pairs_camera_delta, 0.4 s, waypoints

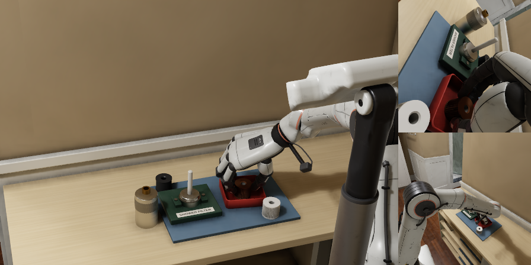R 122 143 1790, -5 64 77, -100 1 -7, 37, tips 21 38 176, 30 97 178, 6 97 178, -17 92 173, -39 96 155. Base. Camera 1095, 3 -86 -52

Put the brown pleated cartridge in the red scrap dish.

position x=+0 y=+1 z=+1 rotation rx=+0.1 ry=-0.5 rz=-0.2 grip=-1 thumb thumb_x=+0 thumb_y=-1 thumb_z=+0 index index_x=+0 index_y=+1 index_z=+0 middle middle_x=+0 middle_y=+1 middle_z=+0 ring ring_x=+0 ring_y=+1 ring_z=+0 little little_x=+0 little_y=+0 little_z=+0 | base forward=+0 left=+0 turn_left=+0.0
